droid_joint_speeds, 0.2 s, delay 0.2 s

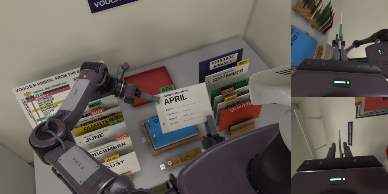R joints -22 9 -44 89 67 56 -65, 373 -109 232, 82 -6 57, 58 0 -82, 25. L joints 81 35 -94 69 -69 67 -109, 482 60 309, -46 -82 -33, -57 -1 82, 5. Torso joints 830. Base. Camera 6 198 1034, 56 -12 -82, -33 -94 -9

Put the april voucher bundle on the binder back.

[0.00, 0.00, 0.00, 0.00, 0.00, 0.00, 0.00, 0.98, 0.00, 0.00, 0.00, 0.00, 0.00, 0.00, 0.00, 1.00, 0.000, 0.000, 0.000, 0.00]
